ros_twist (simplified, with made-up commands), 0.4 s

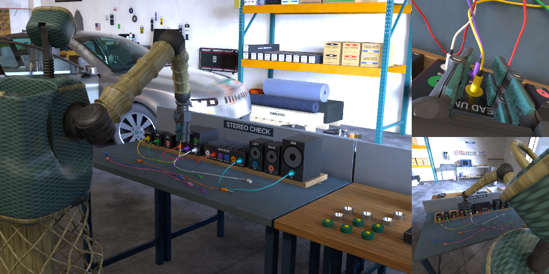R 844 -94 121, 0 -1 -100, 19 98 -1, 30. Camera -1291 -1556 711, 83 51 -22, 53 -85 1

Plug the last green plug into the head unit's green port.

twist: {linear: {x: -0.062, y: -0.031, z: 0.040}, angular: {x: 0.00, y: 0.00, z: -0.23}}
gripper: {position: 0.029}
